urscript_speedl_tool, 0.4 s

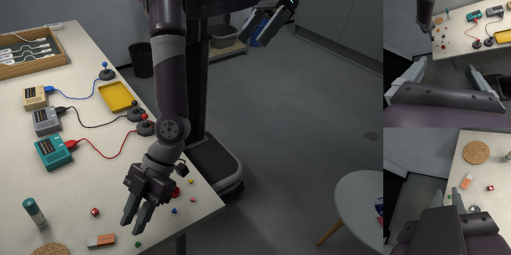R -122 554 315, -39 76 -51, -80 0 60, 25. L 154 301 678, -59 68 -45, -29 34 89, 94. Camera 644, 0 66 75, 100 -1 0

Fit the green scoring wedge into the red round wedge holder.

speedl(in_tool([0.009, -0.001, 0.009, -0.11, 0.02, 0.12]), a=5) # right
rq_move(188) # right
speedl(in_tool([0.000, 0.000, 0.000, 0.00, 0.00, 0.00]), a=5) # left
rq_move(0) # left
